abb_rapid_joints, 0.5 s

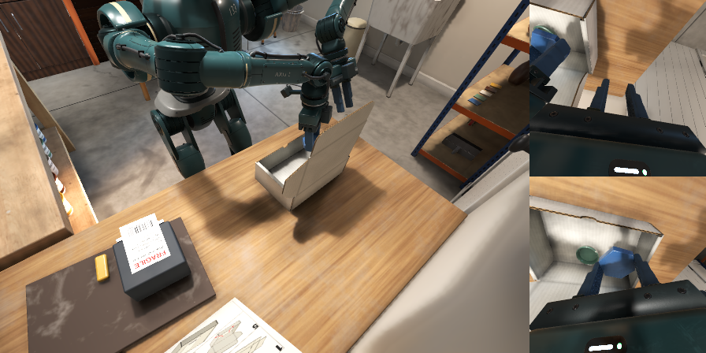R joints 105 4 -106 84 99 -72 56, 471 67 102, 16 7 -99, -39 92 0, 54. L joints 128 53 -125 128 -108 62 -103, 467 203 157, 55 -2 -83, 4 100 0, 30. Torso joints 375. Base. Camera 761 -424 610, -43 45 -78, 67 74 5
T_ROB_R: MoveAbsJ [105.1,3.5,-105.7,84.0,98.6,-71.7,55.8], vmax, fine, tool0;
T_ROB_R: g_MoveTo 53.9;
T_ROB_L: MoveAbsJ [128.2,52.5,-125.0,127.7,-107.9,62.5,-103.1], vmax, fine, tool0;
T_ROB_L: g_MoveTo 30.3;
Set_torso [375.2];
Set_base [0.0,0.0,0.0];

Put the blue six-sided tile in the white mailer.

T_ROB_R: MoveAbsJ [99.6,2.3,-110.2,83.7,93.5,-66.2,57.9], vmax, fine, tool0;
T_ROB_R: g_MoveTo 43.0;
T_ROB_L: MoveAbsJ [128.2,52.6,-125.1,127.8,-108.0,62.5,-103.0], vmax, fine, tool0;
Set_base [0.0,0.2,0.0];
